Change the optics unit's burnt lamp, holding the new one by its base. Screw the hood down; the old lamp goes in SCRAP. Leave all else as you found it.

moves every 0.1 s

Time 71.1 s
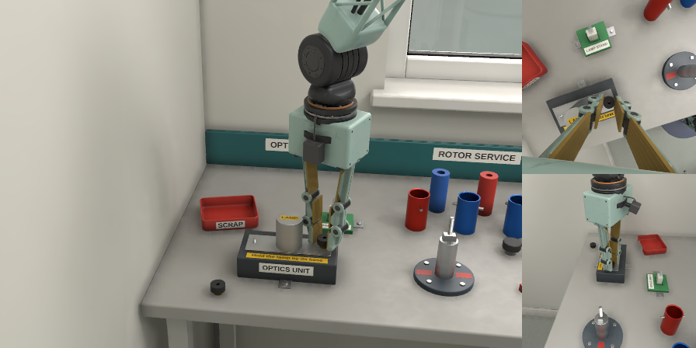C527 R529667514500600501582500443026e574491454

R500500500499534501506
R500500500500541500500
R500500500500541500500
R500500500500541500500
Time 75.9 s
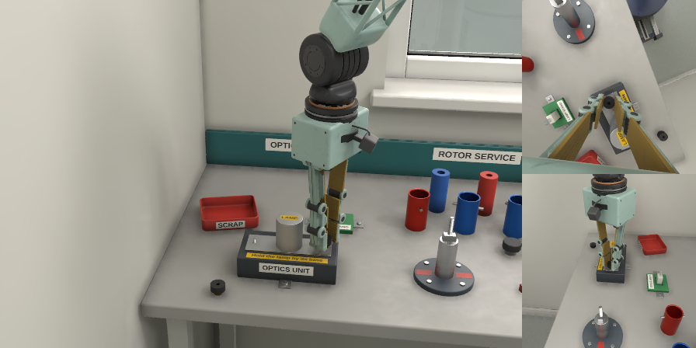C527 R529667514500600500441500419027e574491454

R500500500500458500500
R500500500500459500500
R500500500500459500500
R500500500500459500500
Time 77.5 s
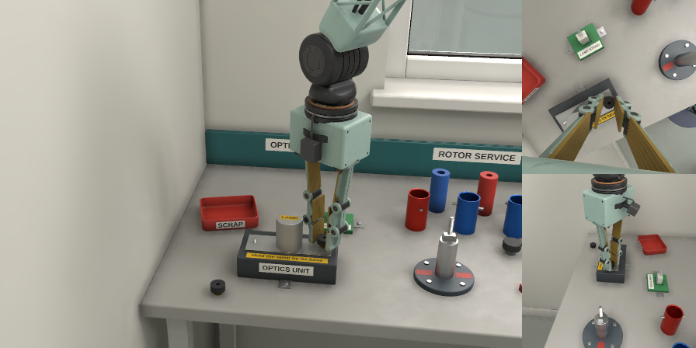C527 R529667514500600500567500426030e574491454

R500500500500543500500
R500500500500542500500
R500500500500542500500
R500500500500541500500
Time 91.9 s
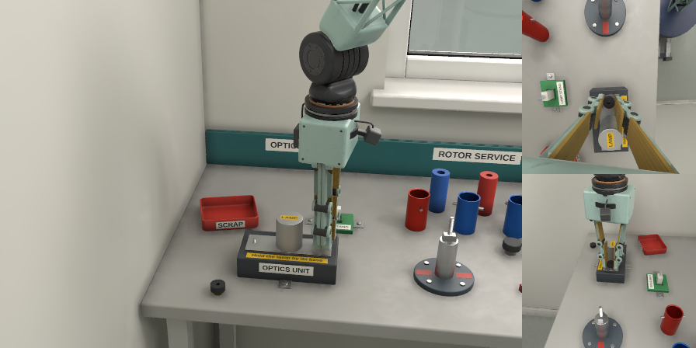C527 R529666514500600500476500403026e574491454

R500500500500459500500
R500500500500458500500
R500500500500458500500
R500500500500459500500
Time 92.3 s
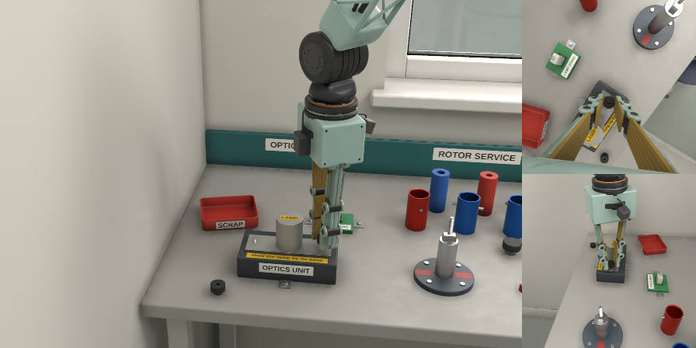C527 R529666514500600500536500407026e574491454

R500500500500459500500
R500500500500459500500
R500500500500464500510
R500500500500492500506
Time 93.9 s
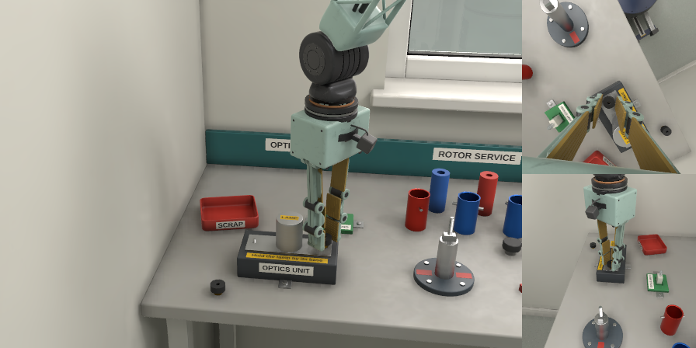C527 R529666514500600500423500436033e574490454

R500500500500541500500
R500500500500523500489
R500500500500491500500
R500500500500467500500
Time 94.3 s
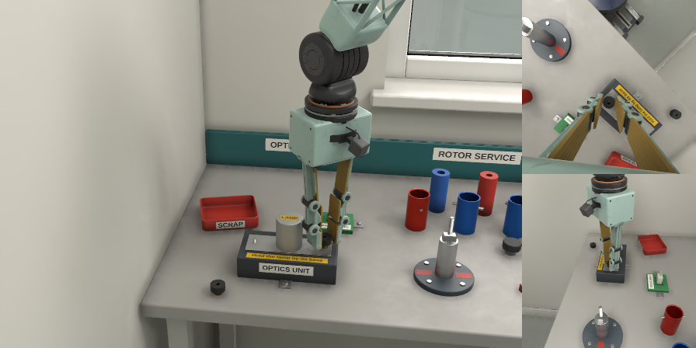C527 R529666514500600500415500447025e574490454

R500500500500458500500
R500500500500458500500
R500500500500458500500
R500500500500459500494
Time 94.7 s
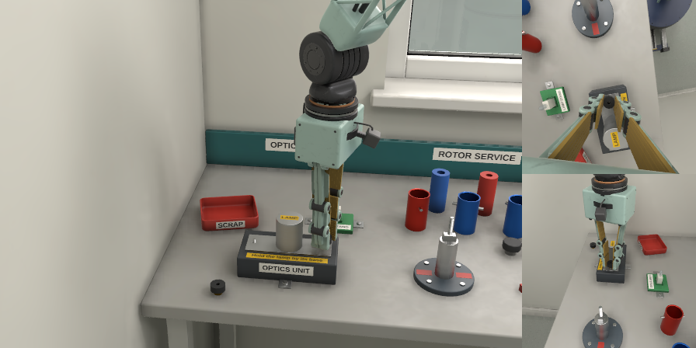C527 R529666514500600500462500408025e574490454

R500500500500459500500
R500500500500459500500
R500500500500458500500
R500500500500459500500
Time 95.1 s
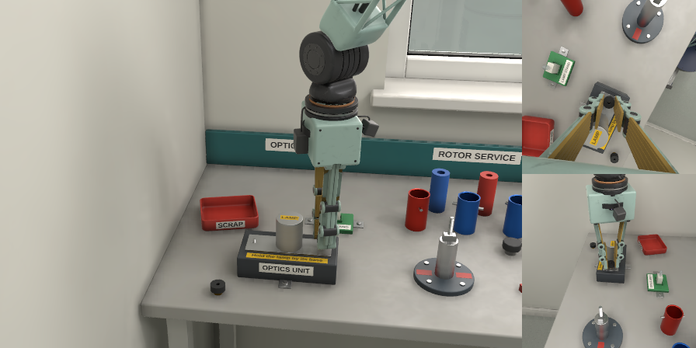C527 R529666514500600500514500401025e575491454

R500500500500459500500
R500500500500459500500
R500500500501459500500
R500500500501462500500
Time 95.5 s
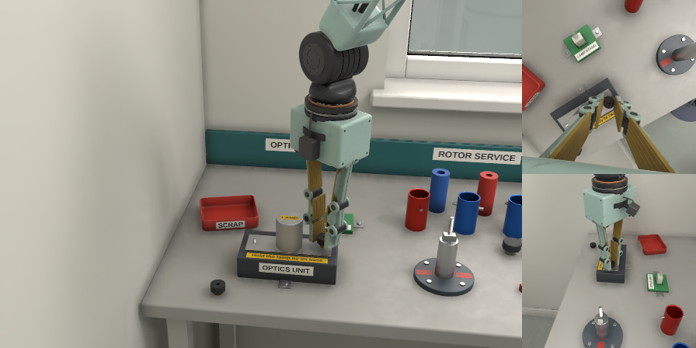C527 R529666514500600500573500431025e574491454

R500499500500475500500
R500498500
R500497500
hold
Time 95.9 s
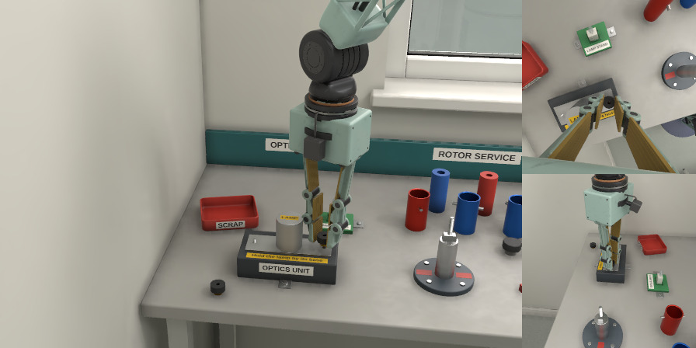C527 R529665514500600500582500443025e575490454

hold
hold
R501494499
R502488496
R507486484
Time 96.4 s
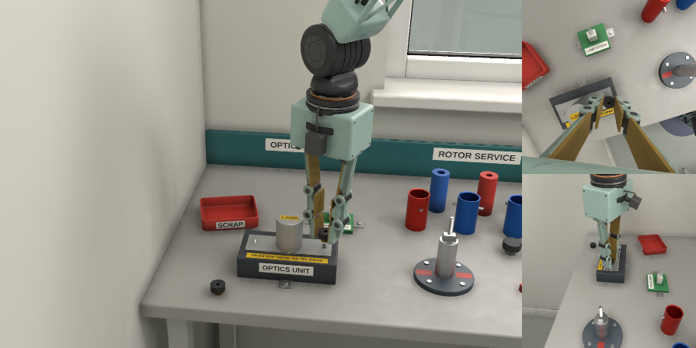C527 R529662513500600500582500443025e576488453

R513490470
R519494458
R522499452
R519509458
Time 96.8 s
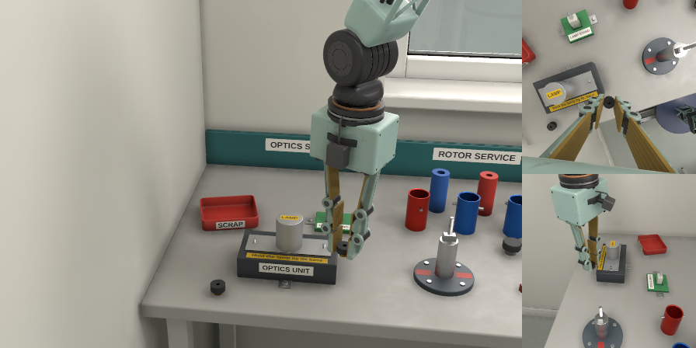C527 R537661495499600502582502443025e579479444

R514520467
R508534482
R504542492
R501536499
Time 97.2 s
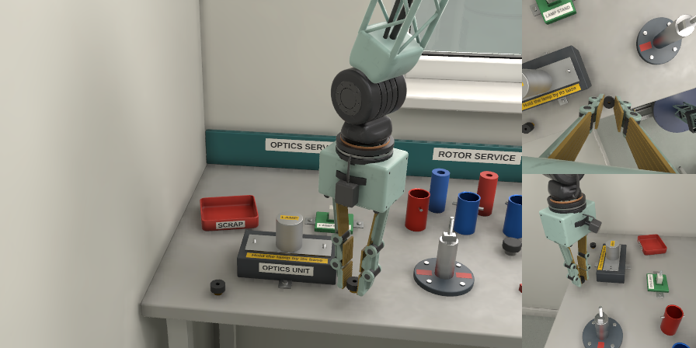C527 R540675488500600499582499443025e574483446

R500525500
R500512500
R500505500501500500515
hold
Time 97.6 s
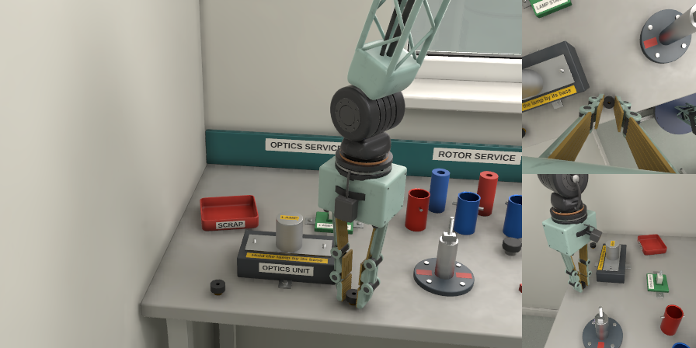C527 R540680488500600500582500443025e572488450

hold
R500500500
hold
hold
hold
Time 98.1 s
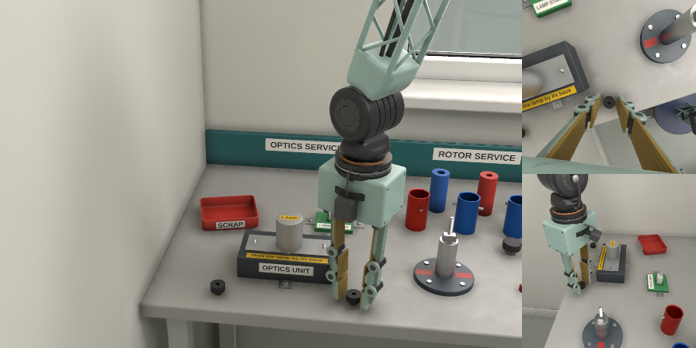C527 R540680488500600500582500443040e572488450

R500487500
R500473500500499500500
R499458501500496501500
R497453503500493500528
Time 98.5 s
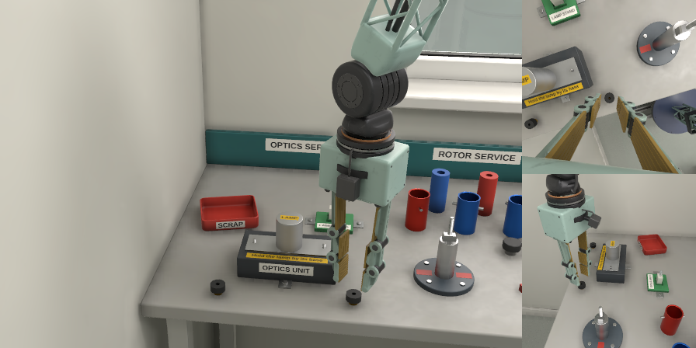C527 R539667489499600501584501446040e576481445

R493450507499490500500
R487451512499487499500
R481459520499486499500
R474469526500485499500
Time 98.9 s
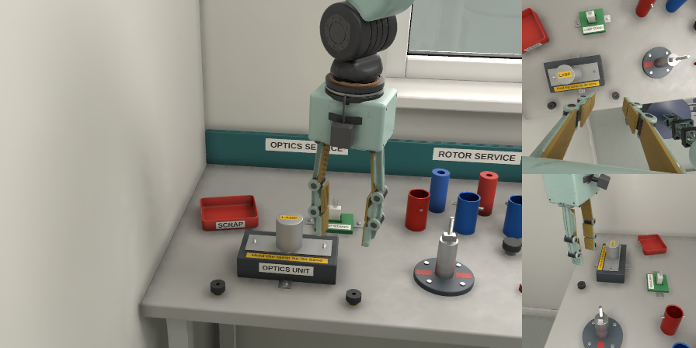C527 R534648495500600500592500462068e582472437

R467483532500485500500
R463494536500485500500
R462503537500486500500
R464509535500488501500
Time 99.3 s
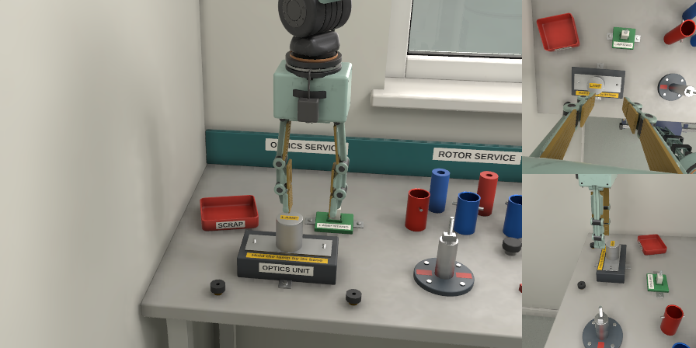C527 R519646509501600499598498482068e576480443

R472518527501493502500
R481526519
R490530509
R496528503
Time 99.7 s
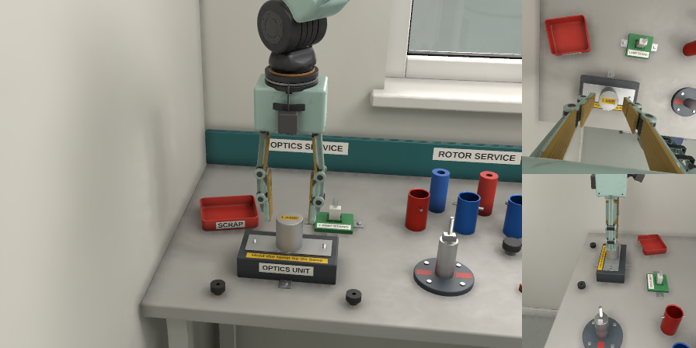C527 R513654516501600499599499486068e569491450

R499518500
R500507499
R500501500
hold
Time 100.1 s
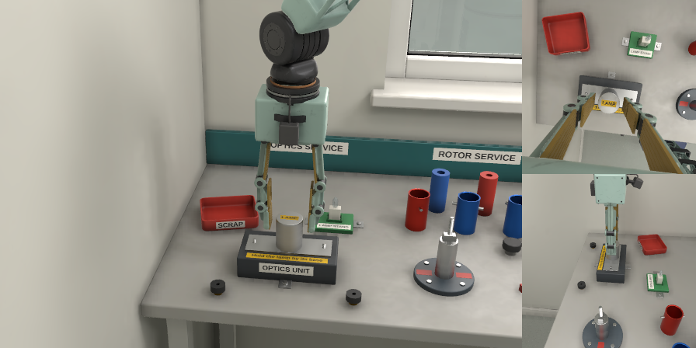C527 R512659516500600500599500486068e568493451

hold
R500500500500500500474
hold
hold
hold
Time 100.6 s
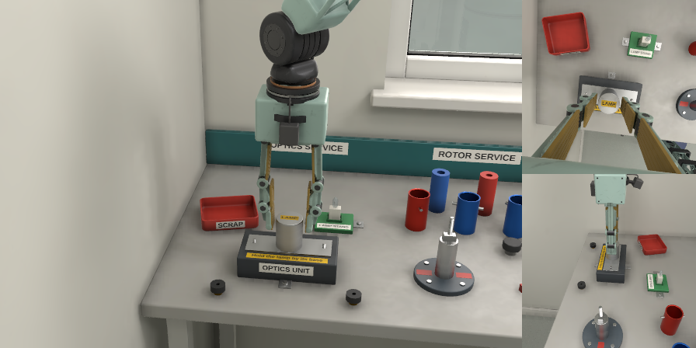C527 R512659516500600500599500486052e568493451

hold
hold
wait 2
R500494500500500500490
R500488500
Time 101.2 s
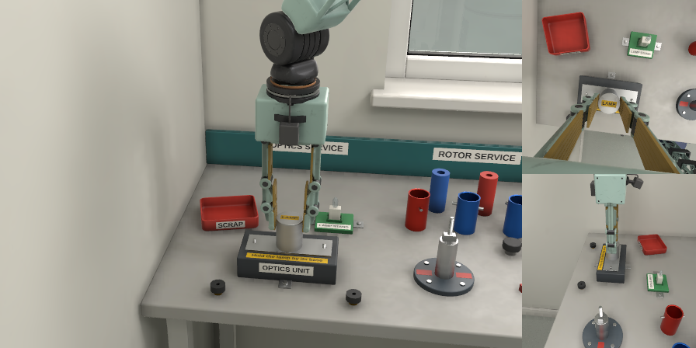C527 R512658516500600500599500486049e568492451

R500478500
R500471499
R499466493
R498467485
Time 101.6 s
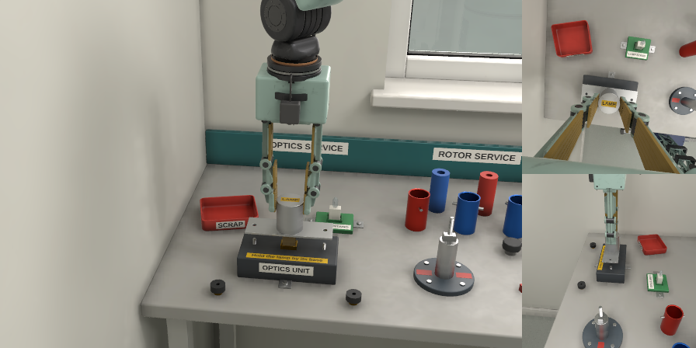C527 R513649516499600500599501486049e571486447

R496475470
R495487457
R494502453
R494515457
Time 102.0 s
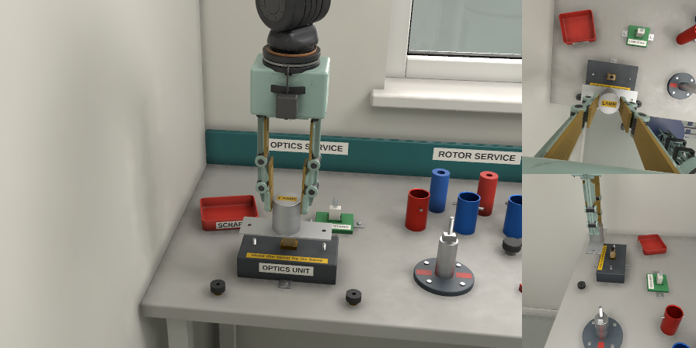C527 R510641500499600502599501486049e572477436

R496532467
R497545478
R498552489
R500549495
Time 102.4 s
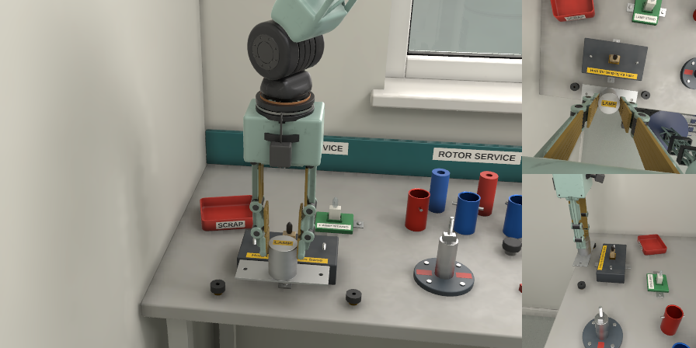C527 R509658489500600500599500486049e564484437

R500537499
R500524500
R501511500
R501505500500500500515
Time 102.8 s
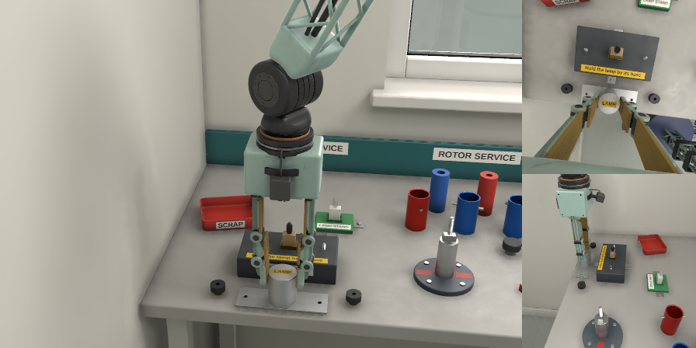C527 R509670489500600500599500486049e560490441

hold
hold
hold
hold
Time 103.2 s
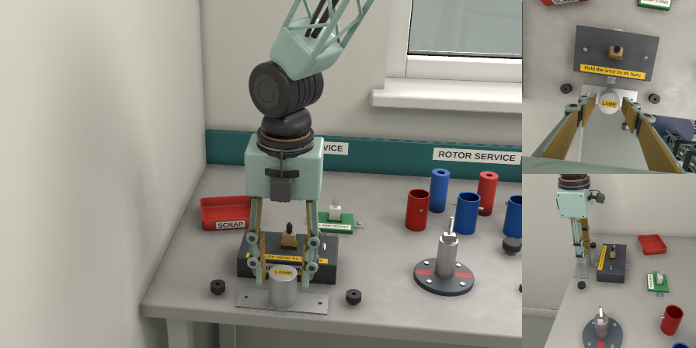C527 R509670489500600500599500486064e560491441

hold
R500487500
R500472501
R501459505
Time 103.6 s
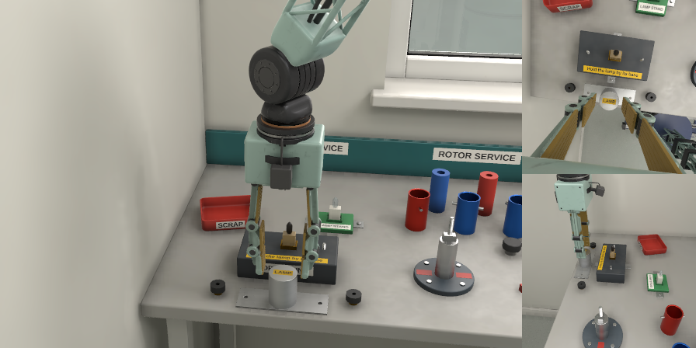C527 R509662489500600500599500486064e562487439

R501458513500500500476
R503466526
R505476537500501499500
R506490546499502499500
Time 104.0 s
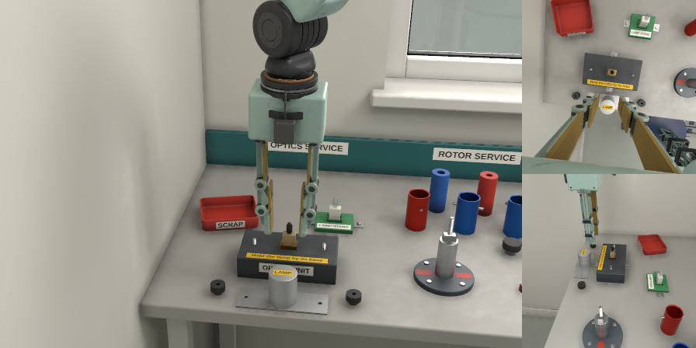C527 R510649501500600500599500485040e568482439

R506499548
R505509539
R503514525
R501511512
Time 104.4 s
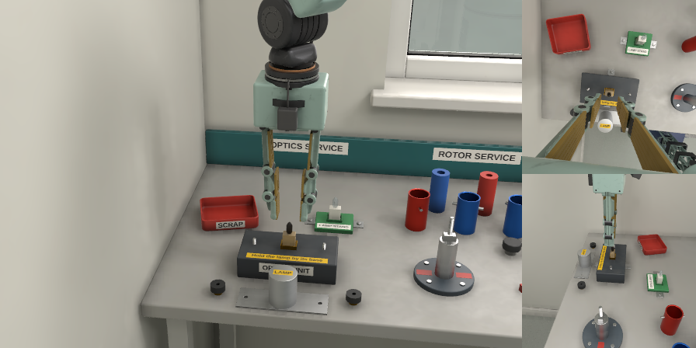C527 R512653515500600498599499484040e570489449

hold
R500501500
R500500500
hold
hold
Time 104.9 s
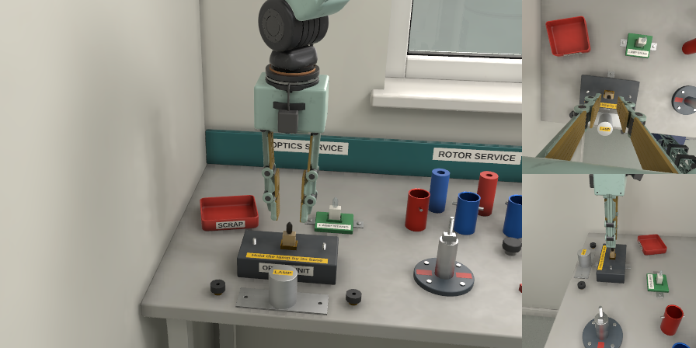C527 R512653516500600499599500484040e569490449

R500507501
R500516502501499500500
R500524502
R500524501500498500500
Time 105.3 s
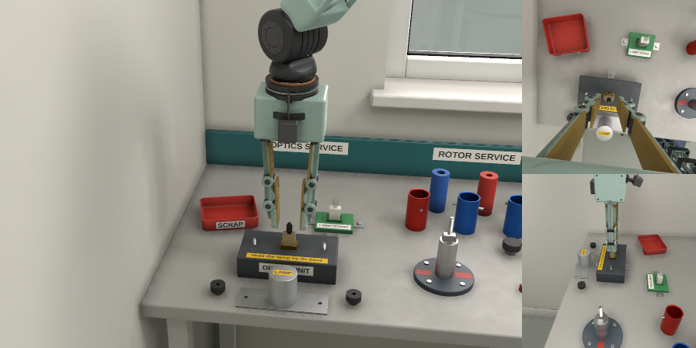C527 R512659516500600500599500485040e568493451

R500523500
R500519500
R500511500
hold
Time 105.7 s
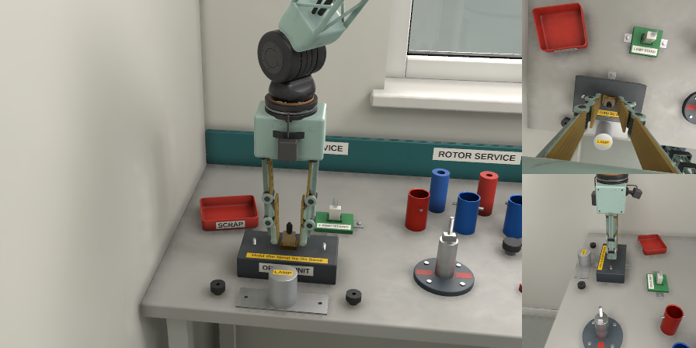C527 R512667516501600500599499486040e566497454

R500501500
R500500500500500501475
R500500500
hold
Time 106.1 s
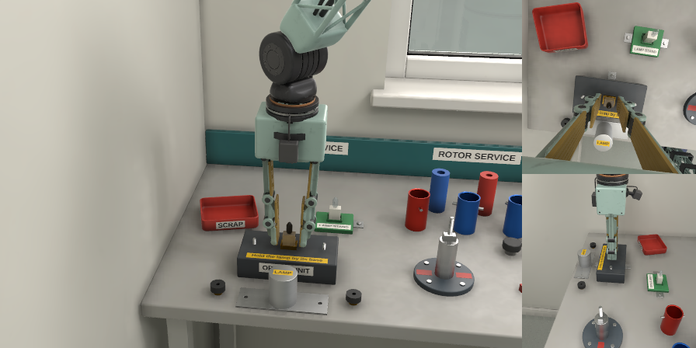C527 R512667516500600500599500486039e566497454

hold
hold
hold
hold
hold
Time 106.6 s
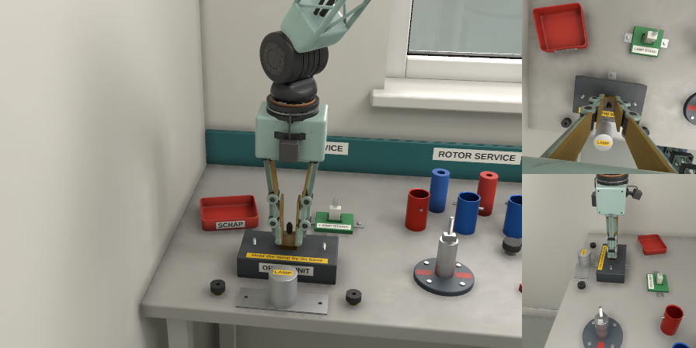C527 R512667516500600500599500486023e566497454

R500495500500500499490
R499489501
R496482505
R492479512
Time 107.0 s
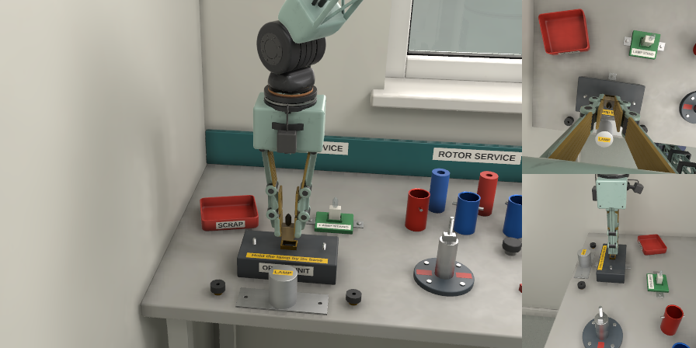C527 R511662518500600500599500486022e566496453

R484483523
R476490534
R471498541
R470500542501500501500
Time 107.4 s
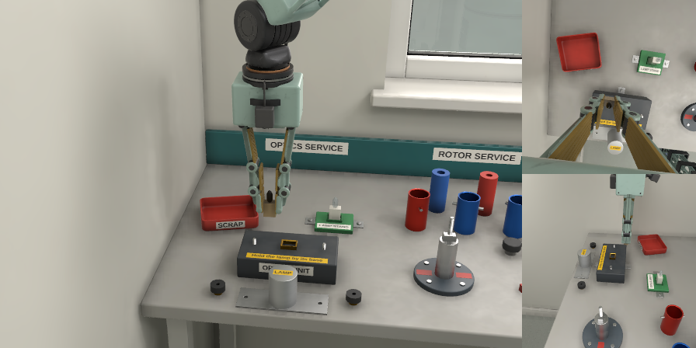C527 R503657530502600498599498487022e564503458

R470501543
R471502543
R471503543
R471505542
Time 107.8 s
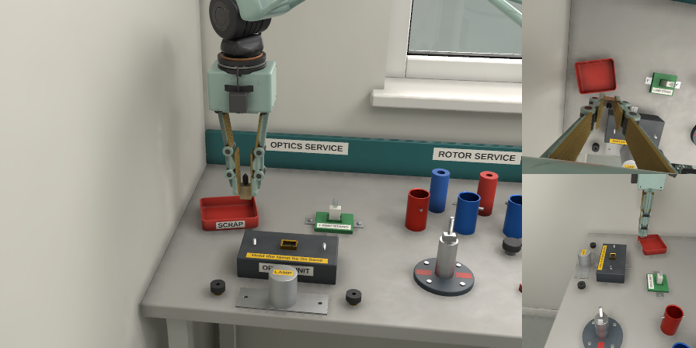C527 R490657549502600498599498487022e558521467

R474512538
R478520532
R486525521
R493524511
